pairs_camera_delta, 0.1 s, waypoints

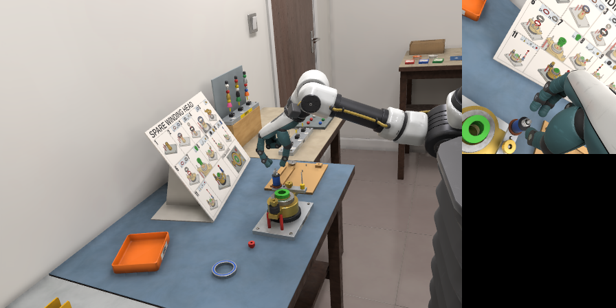R 118 21 1066, 11 92 37, -91 -5 42, 22, tips 15 28 124, 23 65 125, 6 65 125, -10 40 66, -22 39 59. Base. Camera 567, -13 -92 -37

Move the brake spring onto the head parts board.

position x=+1 y=-1 z=+1 rotation rx=+0.3 ry=+0.4 rz=+0.0 grip=+1 thumb thumb_x=+1 thumb_y=+0 thumb_z=+0 index index_x=+0 index_y=+0 index_z=+0 middle middle_x=+0 middle_y=+0 middle_z=+0 ring ring_x=+0 ring_y=+0 ring_z=-1 little little_x=+0 little_y=+1 little_z=-1 | base forward=+0 left=+0 turn_left=+0.0
